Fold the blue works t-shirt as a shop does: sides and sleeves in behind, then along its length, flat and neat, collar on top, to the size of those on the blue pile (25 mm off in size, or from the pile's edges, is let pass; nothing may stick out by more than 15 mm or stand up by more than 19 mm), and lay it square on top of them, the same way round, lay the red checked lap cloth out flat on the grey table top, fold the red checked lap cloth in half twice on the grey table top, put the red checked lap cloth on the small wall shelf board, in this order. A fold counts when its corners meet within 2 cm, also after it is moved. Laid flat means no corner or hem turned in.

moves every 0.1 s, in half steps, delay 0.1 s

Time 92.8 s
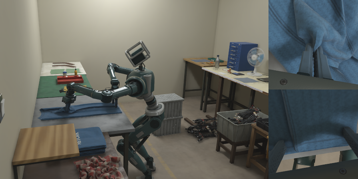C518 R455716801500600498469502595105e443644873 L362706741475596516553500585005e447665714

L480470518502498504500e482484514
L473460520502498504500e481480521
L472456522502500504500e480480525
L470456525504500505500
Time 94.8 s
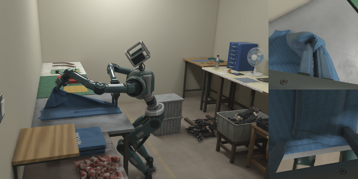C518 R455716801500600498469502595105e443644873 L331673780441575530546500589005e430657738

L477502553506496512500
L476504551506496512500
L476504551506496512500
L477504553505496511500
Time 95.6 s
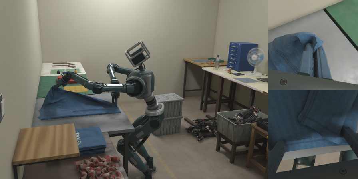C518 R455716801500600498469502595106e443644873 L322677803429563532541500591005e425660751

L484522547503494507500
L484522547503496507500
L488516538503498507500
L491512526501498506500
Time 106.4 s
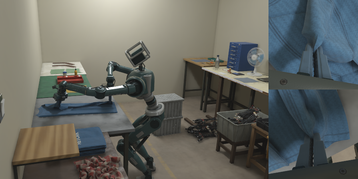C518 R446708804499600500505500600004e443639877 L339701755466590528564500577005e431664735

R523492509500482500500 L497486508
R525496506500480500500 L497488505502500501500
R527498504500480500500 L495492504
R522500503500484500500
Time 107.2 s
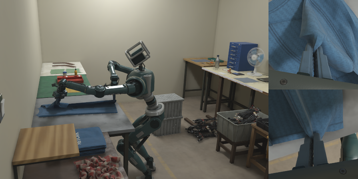C518 R454707806500600500484500599004e444638878 L338698757465589529564499577005e430662736

R500500500
R500500500500498500500
hold
hold
R500502500 L500504500
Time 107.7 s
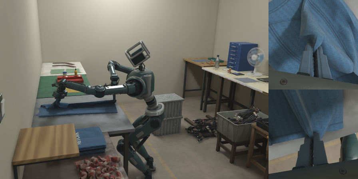C518 R454707806500600500483500599004e444638878 L338698757465589529564499577005e430662736

R500504500 L501508498
R500506500500498500500 L501514498
R501508498 L501520498
R500510497498496499500 L500522497497500500500
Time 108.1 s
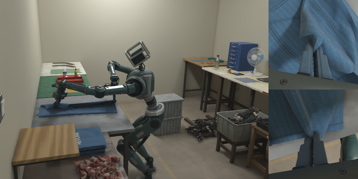C518 R454707806500600500483500599004e443639878 L338700757465589529564499577005e430663736

R498512499 L501522496
R497512500500496500500 L501522498498500499500
R499510502 L502522501500500497500
R499510502500498500500 L500522503497500498500
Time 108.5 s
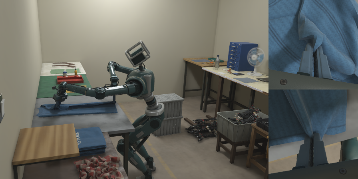C518 R454710806500600500480500598004e443641878 L338705756466590528563500577005e431666735

R498512503e500500500 L500522503497500498500
R496512502500498500500 L500522503
R496510502 L500520503498500499500
R498510503500498500500 L500516503
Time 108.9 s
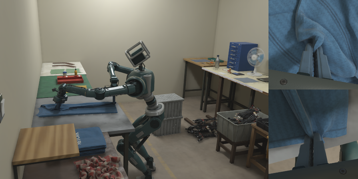C518 R453712806500600500479500598004e443641878 L338710757467591527563500577005e430667736

R498506503 L500512503
R499504502 L502506501500500497500
hold
R500500500 L499500502
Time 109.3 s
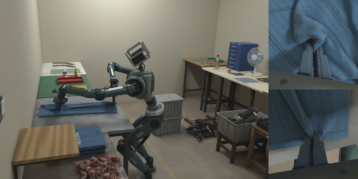C518 R453714807500600500478500598004e443642879 L338712757468591526563500577005e430668737

hold
L500500500
hold
hold
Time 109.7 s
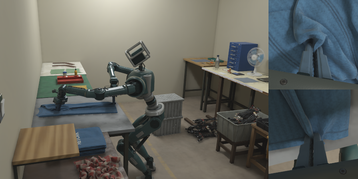C518 R453714807500600500478500598004e443642879 L338712757468591526563500577005e430668737

hold
R500496500 L501490498500500503500e506492487
R499492502 L503478500504498505500
R498488503 L506462499505496506500
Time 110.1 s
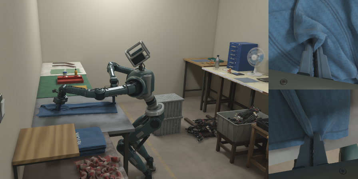C518 R453713807500600500478500598004e443642879 L338711757467591526563501578005e430668736

R497484505 L507452500507494507500
R498482506501500498500 L505450506507494507500
R497484508 L500452517507494507500
R496486509 L494454525506494509500
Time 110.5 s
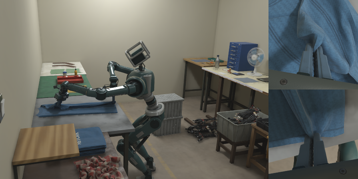C518 R452710808501600500478500598004e443640880 L339701758461587529559500580005e433666730

R497486510 L492458531506494509500
R498488513 L492464539507496507500
R497490515 L492468543507496507500
R497490515 L492470546506494509500
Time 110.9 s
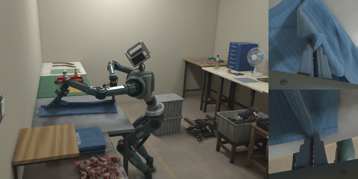C518 R451707810501600500478500598004e443639883 L338692765455583531556500583005e433664730

R498490516 L490470545504494508500e493488510
R498492516 L491474547504496508500e492488514
R496494517 L490478549504496508500e491492516
R496494517 L490486549504496508500e490496517
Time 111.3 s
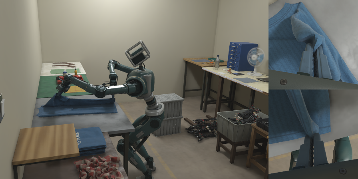C518 R451705814501600500478500598004e443638886 L336686776448579532553500585005e432662733

R496494517 L490484549505494506500
R496496517 L490486552505494506500
R496498517 L490488552504496508500
R497498518 L490492552503496507500
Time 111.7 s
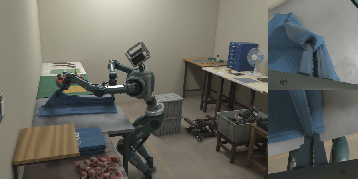C518 R450704818501600500478500598004e444638891 L333683788442575532549500587005e429661738

R496498519 L489496551503496507500
R497500518 L489498551504496508500
R496500517 L490500552504496508500
R496502517 L490500552503496507500
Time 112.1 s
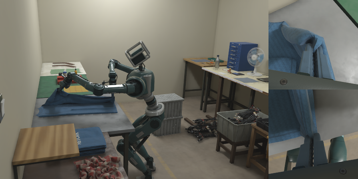C518 R449704821501600500479500598004e444638894 L331682798438572532547500588005e427661743

R497502518 L490502552503496507500
R497502518 L489506551504494508500
R496502517 L490508549505496506500
R495502514 L492506539504496505500e493498524
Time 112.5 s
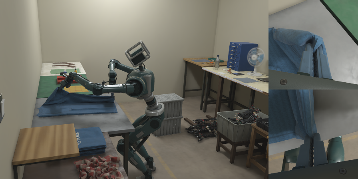C518 R448704826501600500478500598004e445638899 L328683810433567532543500590005e425662751

R499502509 L496504527
L498500513
hold
R499500502
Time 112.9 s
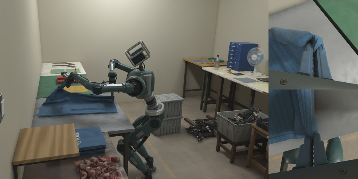C518 R448705827501600500478500598004e445638900 L327684814432566532542500591005e424662754

hold
R500500500
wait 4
R499502504
R498504513 L499502502
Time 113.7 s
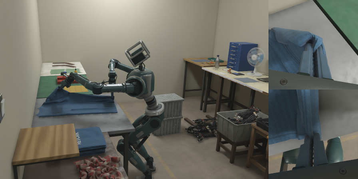C518 R448705827501600500478500598004e445638900 L327684814432566532542500591005e424662754

R495508521499500502500 L499502504
R494510525 L500502507
R495510528 L500502507
R495510528 L498504506
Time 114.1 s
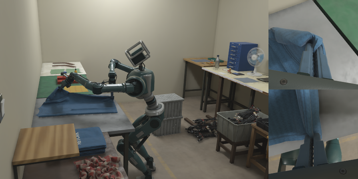C518 R447706831500600500479500598004e446639904 L327684815432566532542500591005e424662754

R495512528 L498504506
R493514527 L499504509500500503500
R494516525 L497504510
R495516524 L497504510
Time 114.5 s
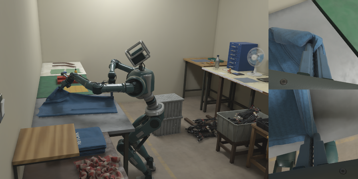C518 R446709837500600500479500598004e448641912 L327685817431566532542500591005e424662756

R496512519e508500516 L500502507
R497508515 L499502504
L499500502502500501500
R499500502
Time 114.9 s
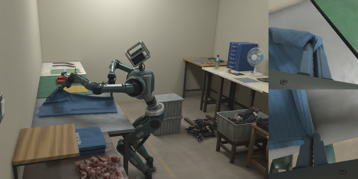C518 R445712841500600500478500598004e449642914 L327686818431565532542500591005e423663757

hold
hold
hold
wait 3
R500496497 L501500491498500499500
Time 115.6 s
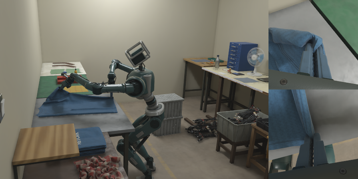C518 R445712841500600500479500598004e449642914 L327686818431565532542500591005e423663757

R500492493 L503502482
R500488486 L505502469498500496500
R502484480502502501500 L506504460497500493500
R503484478 L507500456497502493500
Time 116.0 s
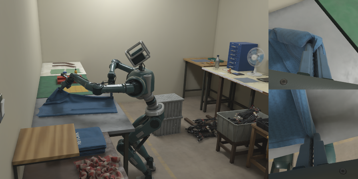C518 R445710839500600500479500598004e449641913 L327686813433567531542500591005e424663754

R505486479e495494487 L510498455499504494500e508492469
R503486478e495492479 L510496455496504495500
R505486476 L508496457496504495500
R506488475 L508496457497504493500
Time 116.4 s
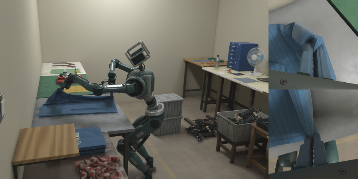C518 R446706834500600500480499598004e447639908 L330686804436570532545501589005e426662747

R504490473 L508500454497504493500
R504492471 L508502454496504495500
R506494470 L510504455496504495500
R505496472 L508504457497502493500
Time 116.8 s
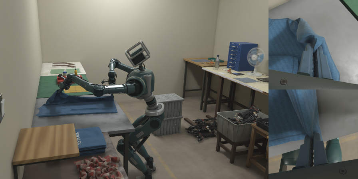C518 R447704828500600501480499598004e446638902 L332686794440574532548500588005e428662742

R505496472 L508506457496502492500
R506498470 L508508454495504494500
R506500470 L510510455496504495500
R506502470 L508512457497504493500
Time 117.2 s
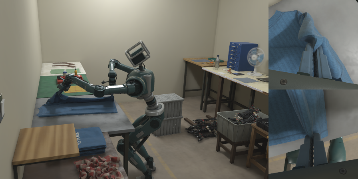C518 R448704822500600501480499598004e445637896 L334687784445577531550501587005e430662738

R506504470 L507514459496504492500
R505504472 L508516457496504492500
R505506472 L508518457495504494500
R504510473 L508520461495506494500
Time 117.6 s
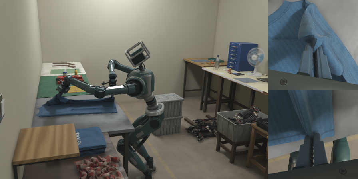C518 R449704816499600501480499598004e444638889 L336690775450581531553500585005e431663734

R505512476 L508522461496506492500
R505512476 L508524461496504492500
R505512479 L508528464495504494500
R504514481 L506532467495506494500e505502493
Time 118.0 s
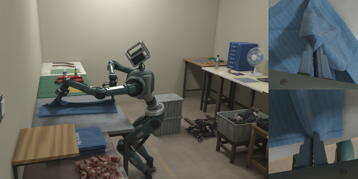C518 R450707810500600501479499598004e443639883 L338695766456585530556500583005e432664732

R503516482e500502483 L505532469496506492500
R502516487 L505534472494506491500
R503516490 L506540477493506493500
R500516493 L503542482493506493500
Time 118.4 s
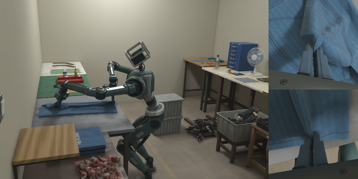C518 R451710807499600501479499598004e443640879 L339703760462588528560500580005e433665732

R501516496 L503542485493506493500
R501512498 L503534492495504494500
R501508498 L501524496496502495500
L500512500
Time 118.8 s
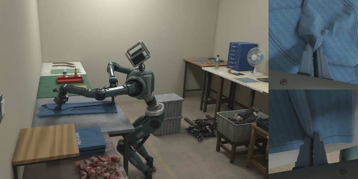C518 R451713806499600501480499598004e443641878 L340711757467591526563500578005e432667734

L500504500498502499500
hold
hold
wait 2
R501500498498498499510 L500500500500500500510
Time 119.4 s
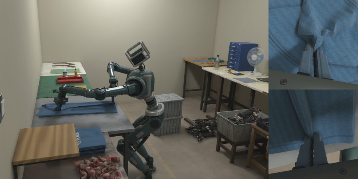C518 R451714806499600501479499598004e443642878 L340712757469592525563500577005e431668735

R501500496498498499514 L500500500502500501519
R502500494
R501498491500500500509 L500500497500500500518
R503498490
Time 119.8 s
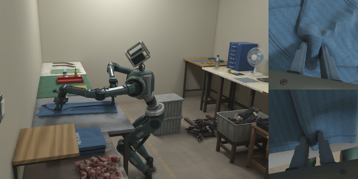C518 R451714805500600500479500598022e443642877 L339712757468591526563500577028e431668735

R504500488500500500505 L501500498500500500517
R504500483
R506500477 L502500497500500500518
R508498469 L504498498
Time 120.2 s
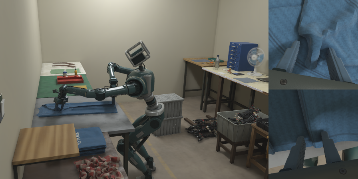C518 R452713801500600500479500598030e443642874 L340712757468591526563500577053e431668735

R508496464 L505496496500500500507
R509490470 L507484493
R508482479500500500504 L510470490
R504476483 L513460489
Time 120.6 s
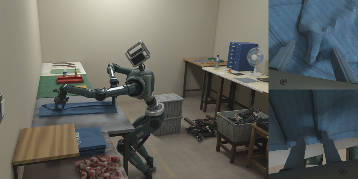C518 R454712795500600500479500598030e444642868 L341709755468591526563500577065e432667733

R503476490500500500506 L515460489501498498500
R500474497 L521464488500496497500
R499474504500500500503 L528466488497494498497
R497476508 L532470486497492498497e522484466
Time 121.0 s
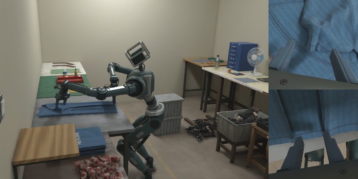C518 R454706793500600500479500598039e445640866 L345701753469592525562500579065e434665729

R497476508 L533470484498490496500
R499474509 L532470486498490496500
R500474507500500500505 L532470486498492496500
R498474506 L532470486498492496500
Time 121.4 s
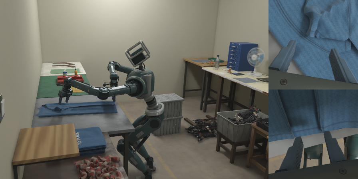C518 R454701795500600500479500598043e445638868 L352694750469593521556500583062e439661722

R497476508 L532472486498492496497
R498482506 L524478490500494497500
R500488503 L516484492500496497500
R499494502 L508492496
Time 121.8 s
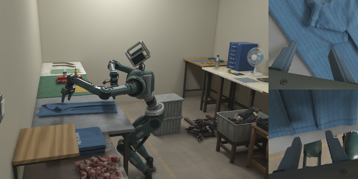C518 R454696796500600500479500598044e446635870 L359688747470594518551500586059e443659718

R499498502
hold
hold
L495506507500500500495
L490514515500500500484
